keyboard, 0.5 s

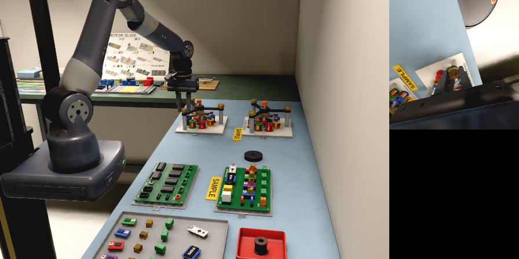R -53 445 1342, 0 100 0, -96 0 28, 25. Base. Camera 540, -1 37 93, 100 3 0

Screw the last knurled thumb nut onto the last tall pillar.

> a1 f1 q50 z15
